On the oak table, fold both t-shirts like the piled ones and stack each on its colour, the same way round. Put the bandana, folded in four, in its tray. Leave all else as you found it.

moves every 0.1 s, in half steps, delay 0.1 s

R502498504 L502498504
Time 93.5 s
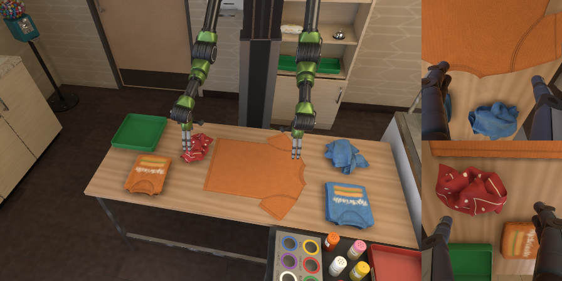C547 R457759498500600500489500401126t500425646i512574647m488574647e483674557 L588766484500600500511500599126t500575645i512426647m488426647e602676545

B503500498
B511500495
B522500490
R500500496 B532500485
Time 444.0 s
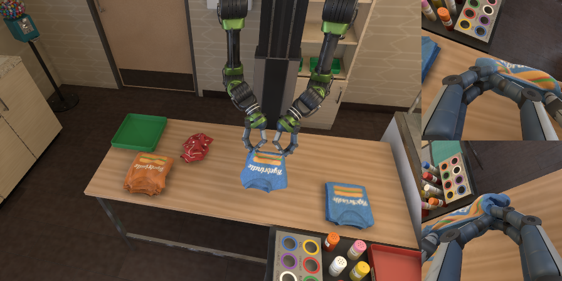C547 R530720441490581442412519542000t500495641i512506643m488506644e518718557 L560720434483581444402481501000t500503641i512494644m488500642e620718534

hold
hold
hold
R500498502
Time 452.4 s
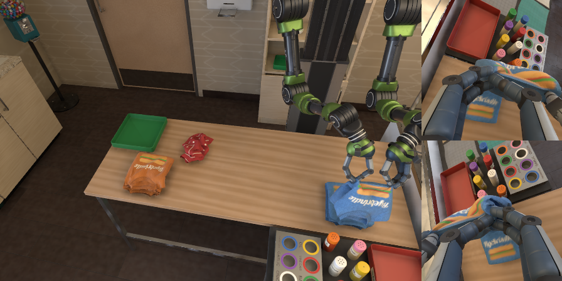C547 R618720398490581442411519542000t500495641i512506643m488506644e587709516 L648720392484581444402481501000t500503641i512494644m488500642e681714502

hold
hold
hold
hold
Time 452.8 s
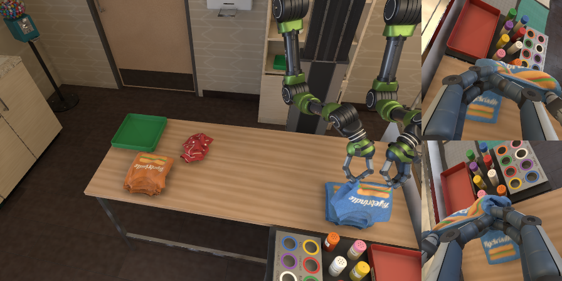C547 R618720398490581442411519542000t500495641i512506643m488506644e587709516 L648720392484581444402481501000t500503641i512494644m488500642e681714502

hold
hold
hold
hold
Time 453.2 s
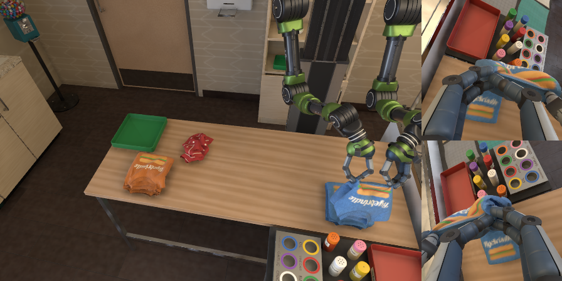C547 R618720398490581442411519542000t500495641i512506643m488506644e587709516 L648720392484581444402481501000t500503641i512494644m488500642e681714502

hold
hold
hold
hold
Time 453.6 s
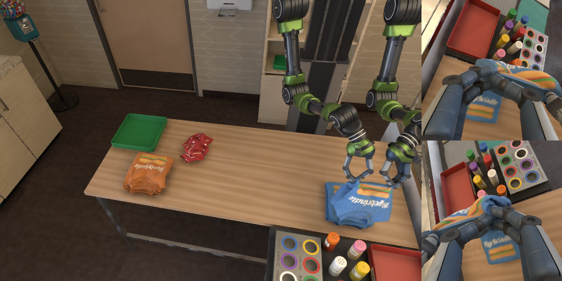C547 R618720398490581442411519542000t500495641i512506643m488506644e587709516 L648720392484581444402481501000t500503641i512494644m488500642e681714502

hold
hold
hold
hold
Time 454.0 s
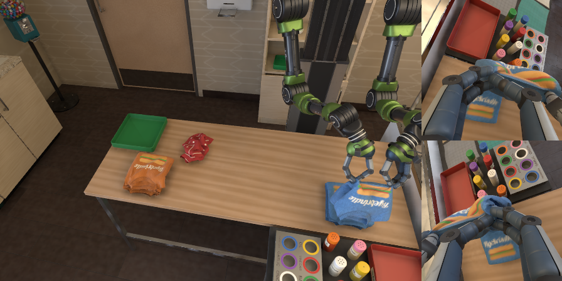C547 R618720398490581442411519542000t500495641i512506643m488506644e587709516 L648720392484581444402481501000t500503641i512494644m488500642e681714502

hold
hold
hold
hold
R497500492 L497500492
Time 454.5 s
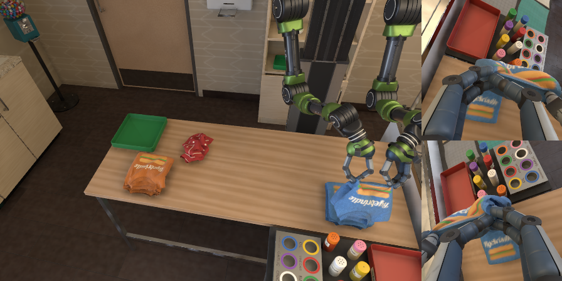C547 R618720398490581442411519542000t500495641i512506643m488506644e587709516 L648720392484581444402481501000t500503641i512494644m488500642e681714502

R496504480 L496502480
R494506472 L494506472
R493510470 L493508468
R494512472 L496512472
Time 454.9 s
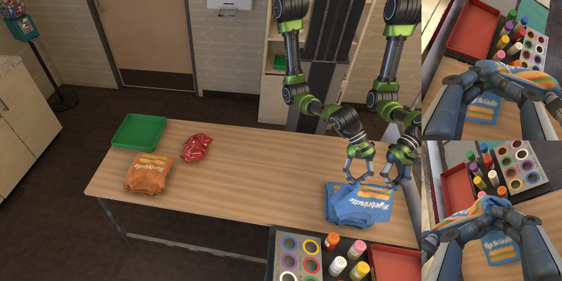C547 R618720395490581442411519542000t500495641i512506643m488506644e587708513 L647720389484581444402481501000t500503641i512494644m488500642e681713499

R496514476502500500500 L496512476502500500500
R496512480 L496514480
R496514482 L496514482
R497518486502500498500 L497518486502500500500
